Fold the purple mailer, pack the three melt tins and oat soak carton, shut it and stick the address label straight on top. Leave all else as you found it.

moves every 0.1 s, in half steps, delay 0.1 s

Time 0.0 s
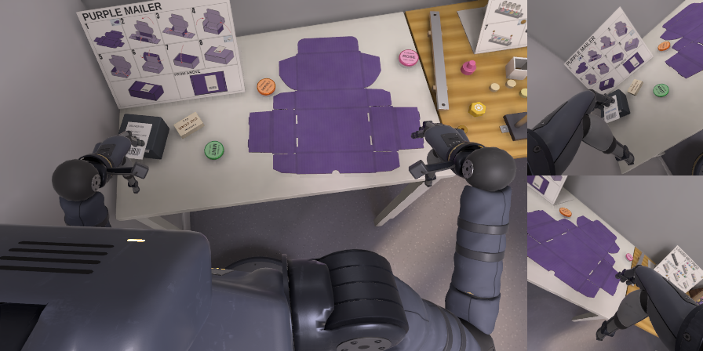C570 R575688325500600500494500600096t515488623i521606624m504606625r487607622l472604602e573676231 L410683324500600500506500400096t515512623i521394624m504394625r487393622l472396602e393697254

hold
R476500507498496500500
R437500520496490499500
R410500531496486499500
R404502534494484499500
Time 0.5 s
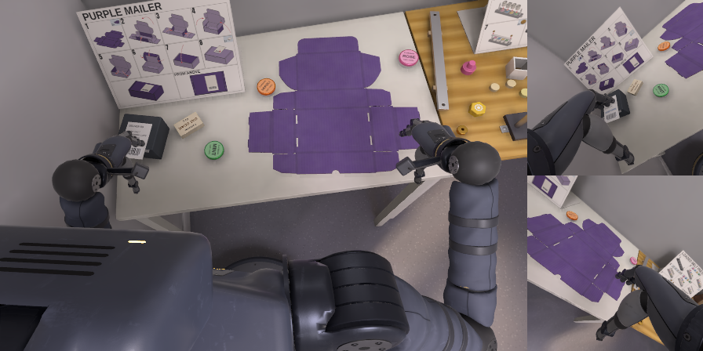C570 R564689329501600498488502599096t515488623i521606624m504606625r487607622l472604602e575675236 L410683324500600500506500400096t515512623i521394624m504394625r487393622l472396602e393697254

R406502532494484499500
R406502530496484499500
R406502530496484499500e496508571
R406500532496484499500e486512579
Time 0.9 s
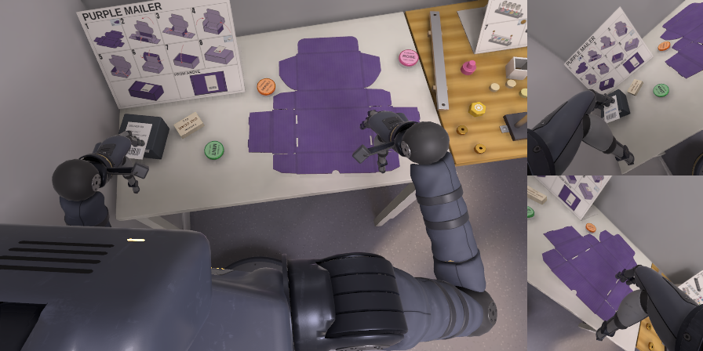C570 R544689335503600494476507597096t515488623i521606624m504606625r487607622l472604602e576675250 L410683324500600500506500400096t515512623i521394624m504394625r487393622l472396602e393697254

R404500532496484499500e478512581
R404502532494484501500e469514582
R404502532494486501500e459516582
R406500532496486499500e451516580
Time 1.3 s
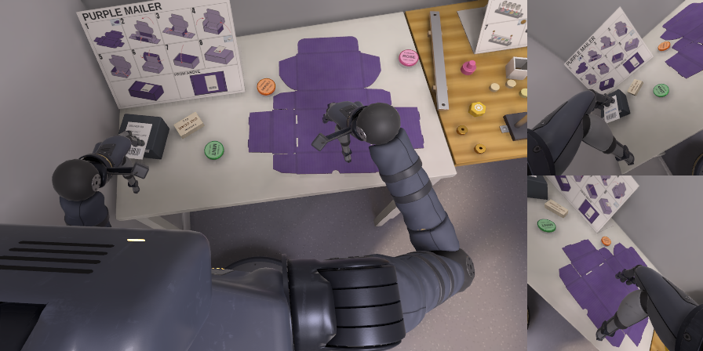C570 R524690342504599490465511593096t515488623i521606624m504606625r487607622l472604602e570678268 L410683324500600500506500400096t515512623i521394624m504394625r487393622l472396602e393697254

R430500523498488500500
R467500510
hold
hold
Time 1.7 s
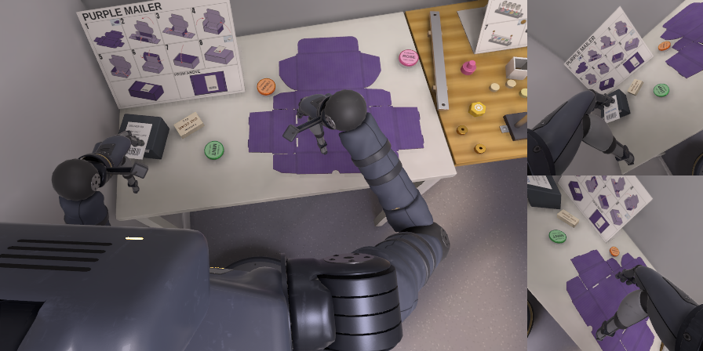C570 R514690345505599489460512591096t515488623i521606624m504606625r487607622l472604602e565680276 L410684325500600500506500400096t515512623i521394624m504394625r487393622l472396602e393697254

hold
hold
hold
B500500496
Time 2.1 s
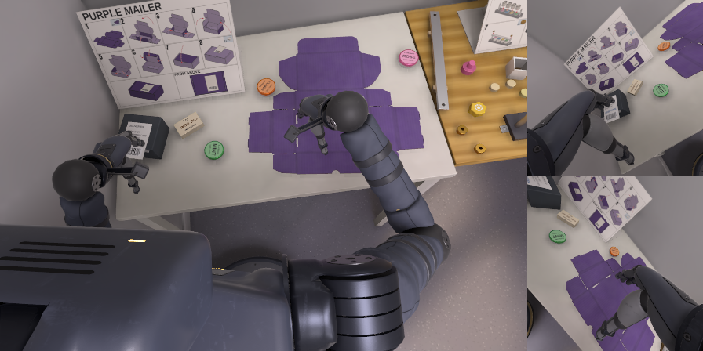C570 R514690345505599489460512591096t515488623i521606624m504606625r487607622l472604602e565680275 L410684324500600500506500400096t515512623i521394624m504394625r487393622l472396602e393697254

B500500491
B500500483
B500500477
R502500498 B500500470
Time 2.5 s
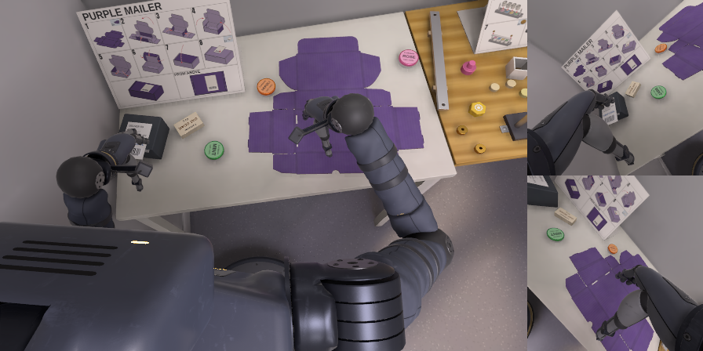C570 R519690343505599489464512593096t515488623i521606624m504606625r487607622l472604602e567680271 L414684327500600500502500400096t515512623i521394624m504394625r487393622l472396602e395697257

B500500465
B500500459
L502500500 B500500454
B500500448
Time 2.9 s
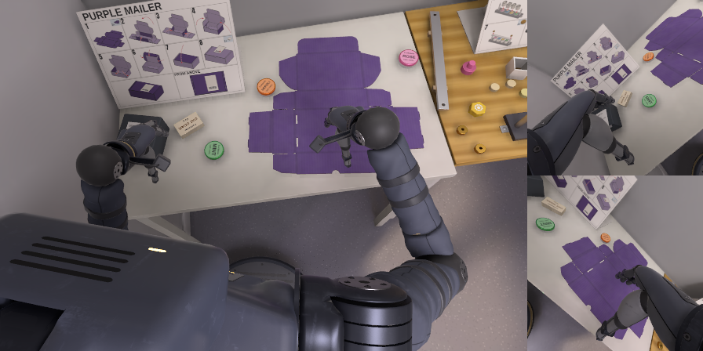C570 R531690336503599489474512596096t515488623i521606624m504606625r487607622l472604602e570680262 L424684331500600500492500400096t515512623i521394624m504394625r487393622l472396602e397697263

B500500443
R502500498 B500500438
B500500434
B500500430
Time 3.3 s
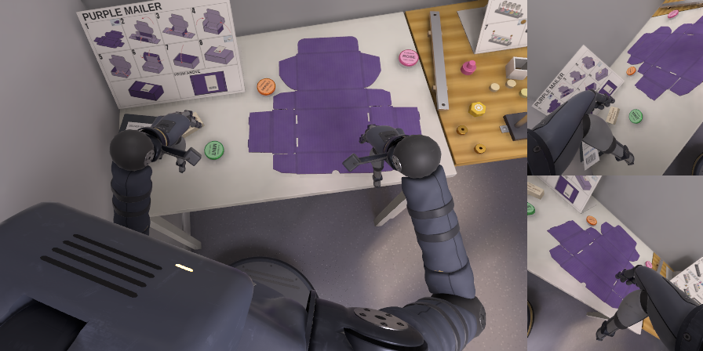C570 R552690321501599488494512599096t515488623i521606624m504606625r487607622l472604602e575680238 L446684337500600500472500404096t515512623i521394624m504394625r487393622l472396602e407697276

B500500427
B500500424
B500500421
B500500418
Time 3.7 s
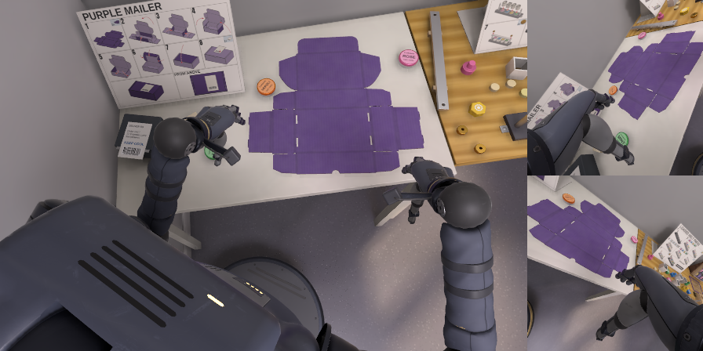C570 R570690298498599488516512598096t515488623i521606624m504606625r487607622l472604602e574680212 L471684338500600500451500413096t515512623i521394624m504394625r487393622l472396602e419697288

L502498498 B500500416
B500500415
B500500414
L498500500 B500500413
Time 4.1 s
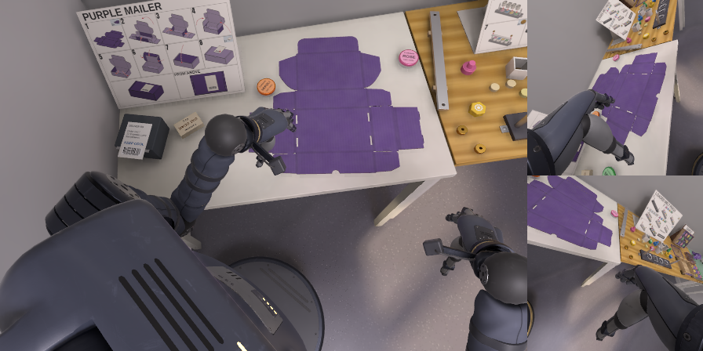C570 R585690269495599489540512591096t515488623i521606624m504606625r487607622l472604602e567680185 L499683332500600500431500428096t515512623i521394624m504394625r487393622l472396602e436697297

B500500413
B500500414
B500500416
B500500417
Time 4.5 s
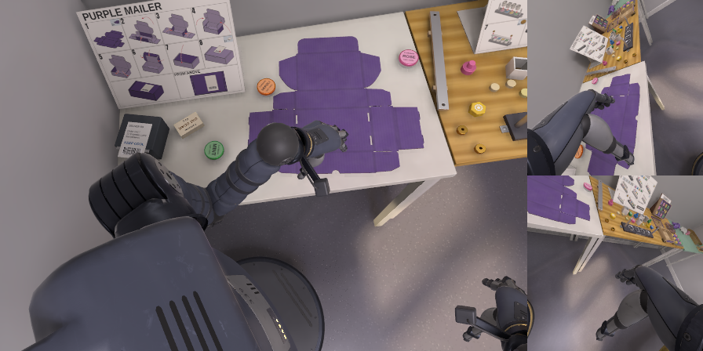C570 R591690241493599490560512579096t515488623i521606624m504606625r487607622l472604602e557680166 L521683322500600500416500445096t515512623i521394624m504394625r487393622l472396602e450697301

B500500419
B500500421
B500500425
B500500428
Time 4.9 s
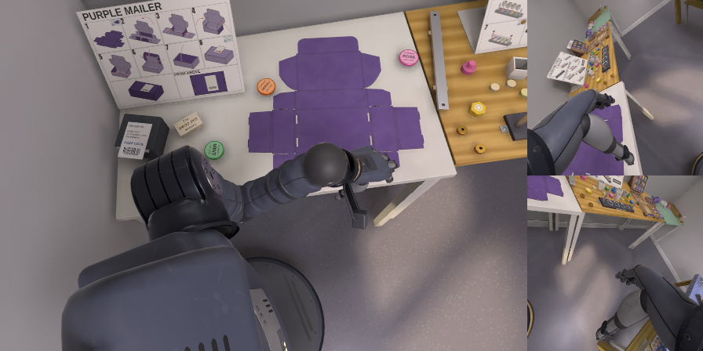C570 R590690207491599493578512561096t515488623i521606624m504606625r487607622l472604602e534680141 L544683303500600500405500469096t515512623i521394624m504394625r487393622l472396602e472697302

B500500432
B500500436
B500500441
L500500502 B500500446
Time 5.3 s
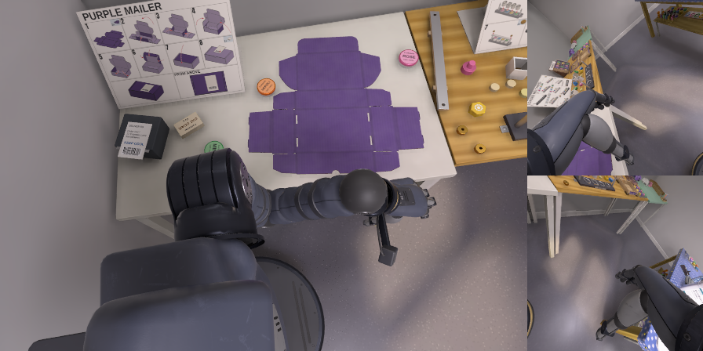C570 R584690185490599494588512546096t515488623i521606624m504606625r487607622l472604602e520680131 L556683288500600500401500486096t515512623i521394624m504394625r487393622l472396602e483697300

B500500451
B500500456
R500500502 B500500462
B500500468
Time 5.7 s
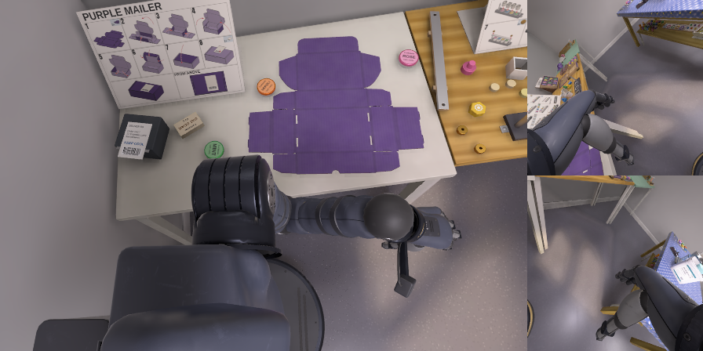C570 R576690167489599496594512532096t515488623i521606624m504606625r487607622l472604602e502680123 L564683273500600500400500502096t515512623i521394624m504394625r487393622l472396602e496697295

B500500474
R502500502 L500500502 B500500481
B500500487
L500500502 B500500493
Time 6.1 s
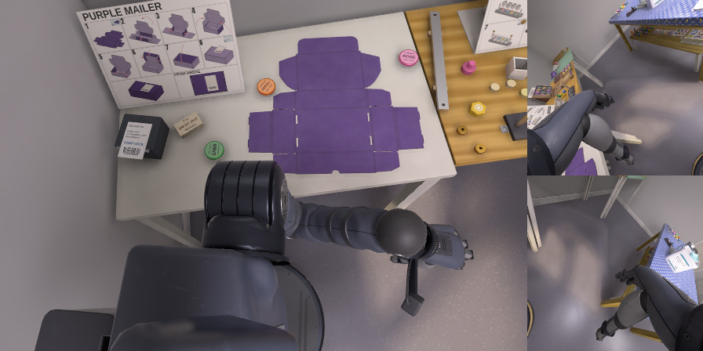C570 R573690161489599497596512527096t515488623i521606624m504606625r487607622l472604602e497680121 L567683267500600500400500507096t515512623i521394624m504394625r487393622l472396602e499697293

B503500498
B511500501
R502500500 B521500501
B532500500
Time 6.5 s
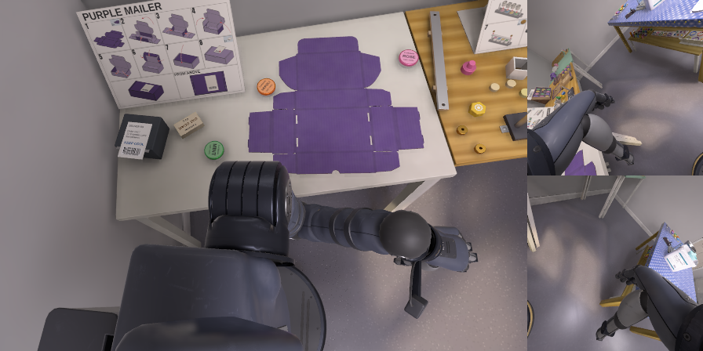C570 R575689160489599497596511526096t515488623i521606624m504606625r487607622l472604602e500680120 L570683266500600500400500508096t515512623i521394624m504394625r487393622l472396602e504697293

L508504500 B542500500
B550500500
B557500500
B562500500
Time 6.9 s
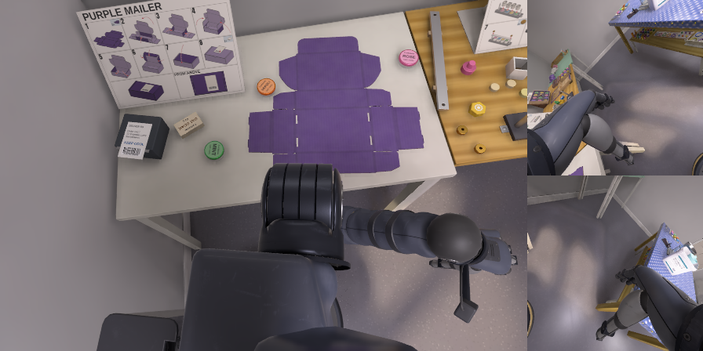C570 R597689158489599497596512526096t515488623i521606624m504606625r487607622l472604602e521680118 L592683265500600500400500508096t515512623i521394624m504394625r487393622l472396602e525697291

B566500500
B568500500
B568500500
B566500500
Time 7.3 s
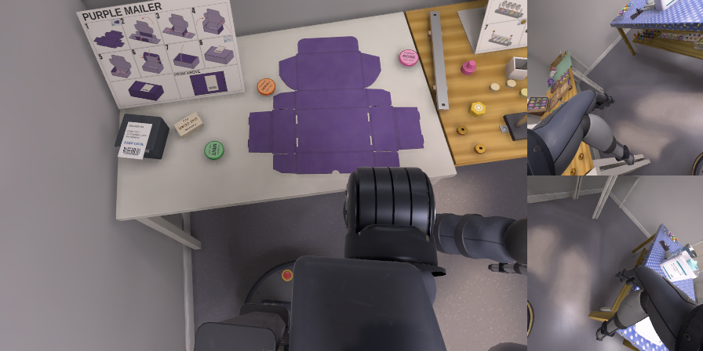C570 R626690156488599497596512526096t515488623i521606624m504606625r487607622l472604602e549680116 L621684262500600500400500508096t515512623i521394624m504394625r487393622l472396602e553697289

B563500500
B558500500
B551500500
B542500500
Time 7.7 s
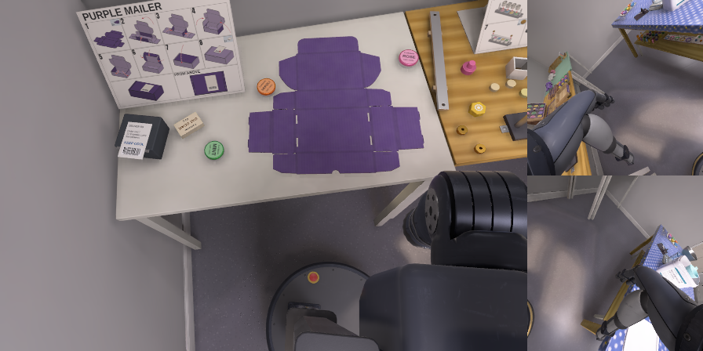C570 R649690154488599497596512526096t515488623i521606624m504606625r487607622l472604602e569680114 L644684260500600500400500508096t515512623i521394624m504394625r487393622l472396602e573697287

B533500500
B523500500
B513500500
B504500502
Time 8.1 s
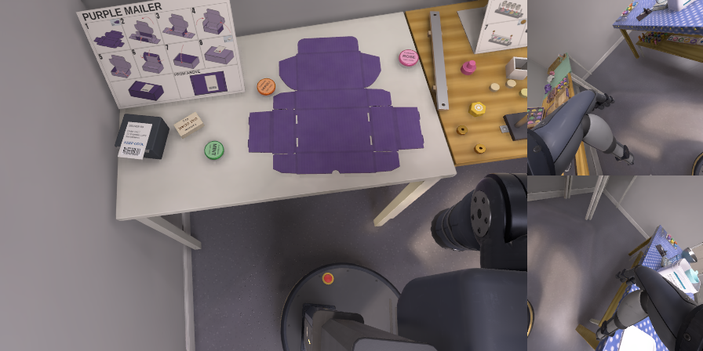C570 R662690153488599497596512526096t515488623i521606624m504606625r487607622l472604602e585680113 L657684259499600500400499508096t515512623i521394624m504394625r487393622l472396602e589697286

B500500506
B499500512
B499500518
B500500525
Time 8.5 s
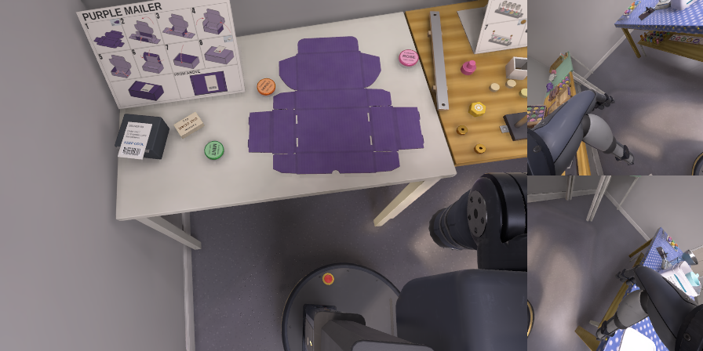C570 R663689155489599496595512528096t515488623i521606624m504606625r487607622l472604602e587680114 L655683262500600500400500506096t515512623i521394624m504394625r487393622l472396602e588697286

R504500503 L502500502 B500500531
B500500537
B500500542
L498500502 B500500548
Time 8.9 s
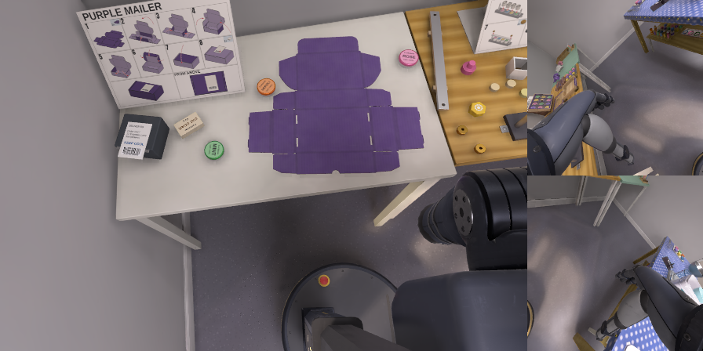C570 R669690166489599495592512537096t515488623i521606624m504606625r487607622l472604602e596680117 L651683272500600500400500496096t515512623i521394624m504394625r487393622l472396602e582697289

B500500553
B500500558
R500500502 B500500562
B500500567
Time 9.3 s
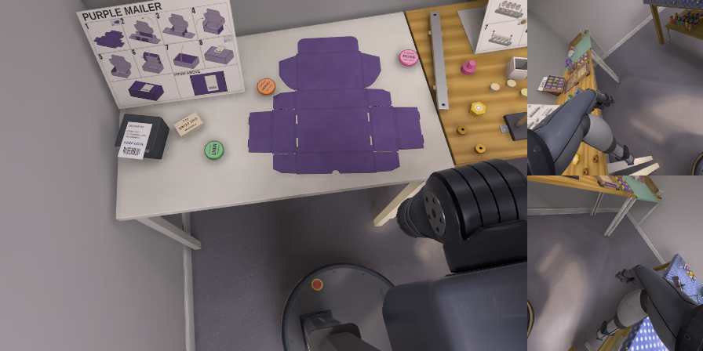C570 R676690186490599494585512552096t515488623i521606624m504606625r487607622l472604602e612680125 L641684287500600500402500480096t515512623i521394624m504394625r487393622l472396602e571697293

R500500502500498500500 B500500571
B500500574
L500500502 B500500577
B500500580
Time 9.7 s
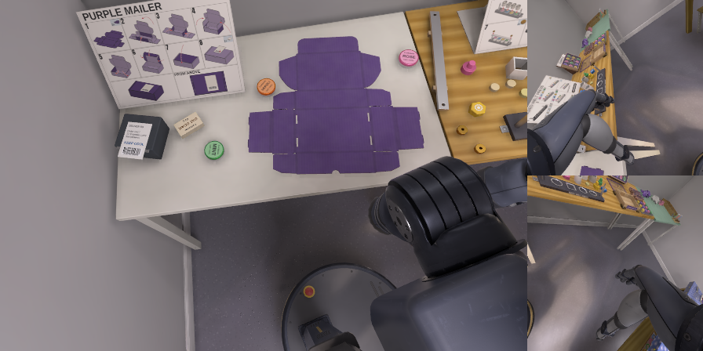C570 R681690217492599491569512571096t515488623i521606624m504606625r487607622l472604602e635680144 L622684306500600500410500457096t515512623i521394624m504394625r487393622l472396602e551697295

B500500582
B500500584
B500500585
B500500586
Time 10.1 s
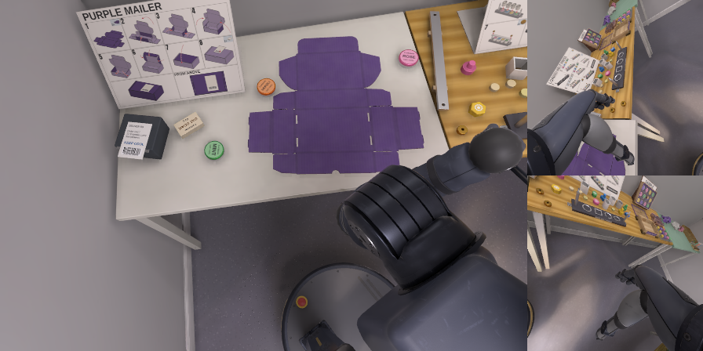C570 R679690245494599490552512585096t515488623i521606624m504606625r487607622l472604602e648680161 L602684320500600500421500438096t515512623i521394624m504394625r487393622l472396602e537697294

B500500587
B500500587
B500500586
B500500585
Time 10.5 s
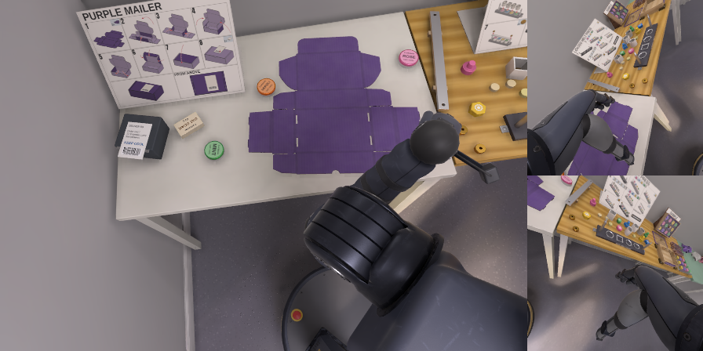C570 R666690280497599488525512596096t515488623i521606624m504606625r487607622l472604602e662680194 L571684330500600500442500418096t515512623i521394624m504394625r487393622l472396602e515697285

B500500584
B500500582
B500500580
B500500577
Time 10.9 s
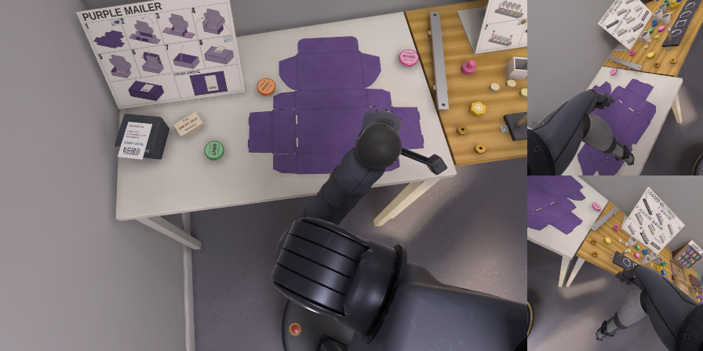C570 R651690303500599488504512599096t515488623i521606624m504606625r487607622l472604602e665680215 L547684331500600500461500408096t515512623i521394624m504394625r487393622l472396602e503697277

B500500573
B500500569
B500500565
B500500561
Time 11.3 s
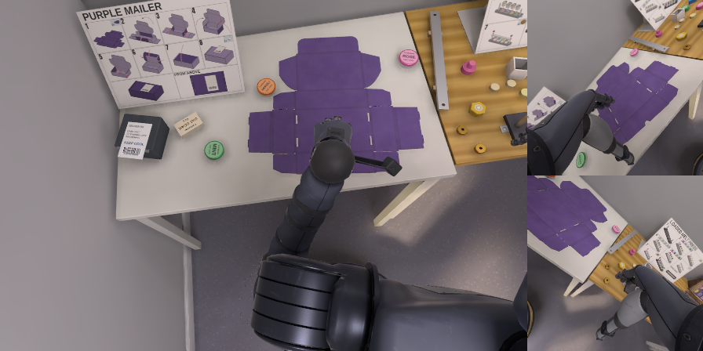C570 R628690324503599488480512597096t515488623i521606624m504606625r487607622l472604602e662680245 L521684326500600500484500401096t515512623i521394624m504394625r487393622l472396602e490697261

B500500556
R500500498 B500500552
B500500546
L502500498 B500500541
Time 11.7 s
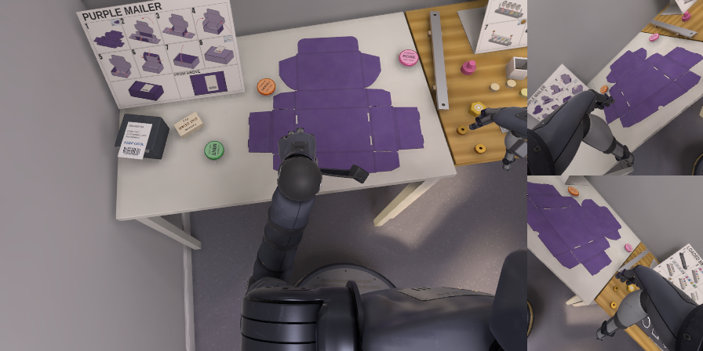C570 R612690334504599489467512594096t515488623i521606624m504606625r487607622l472604602e658680258 L506684321500600500499500400096t515512623i521394624m504394625r487393622l472396602e485697253

B500500535
B500500529
R502500500 B500500522
B500500516
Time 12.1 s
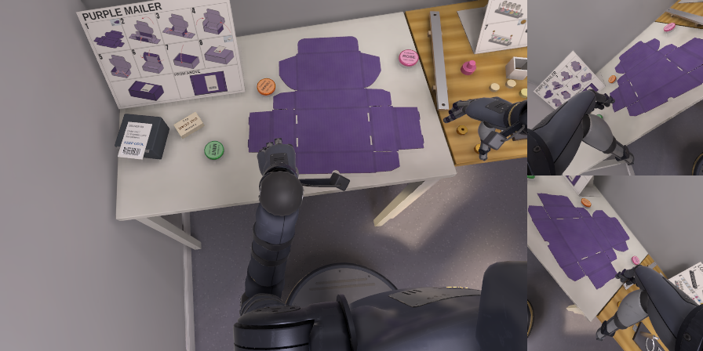C570 R600690339505599489457512590096t515488623i521606624m504606625r487607622l472604602e653680271 L496684315500600500509500400096t515512623i521394624m504394625r487393622l472396602e482697244

R502500498500502500500 L502498500 B500500510
hold
hold
hold
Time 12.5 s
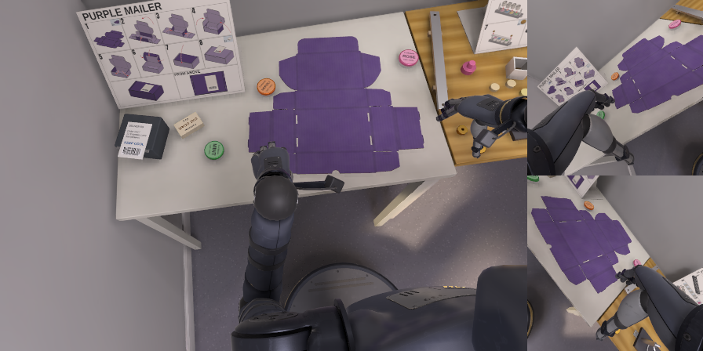C570 R598690340506599489456512589096t515488623i521606624m504606625r487607622l472604602e652680273 L495683314500600500511500401096t515512623i521394624m504394625r487393622l472396602e482697244

R500504500 L500504500
R500518500e500518500 L500518500e500518500
R500534500e500536502 L500534500e500536502
R500546500e500546500 L500546500e500546498
R500548502e501544496 L500550500e500544492
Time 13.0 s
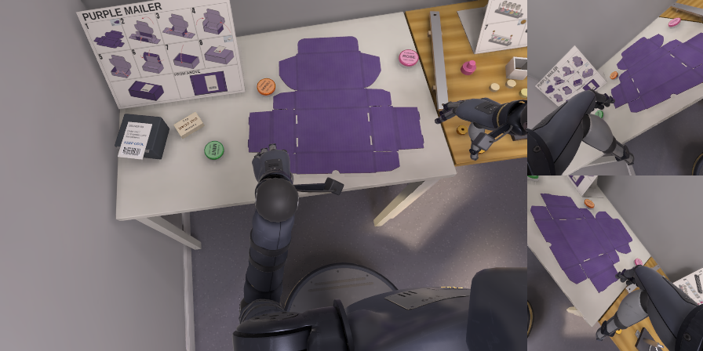C570 R598695340506599489456512589096t515488623i521606624m504606625r487607622l472604602e652686272 L495689314500600500511500401096t515512623i521394624m504394625r487393622l472396602e482703243

R500548500e501544496 L500548500e500542492
R498538498e500540502 L498538500e499540504
R498522500e498532508 L498522500e501532515
hold
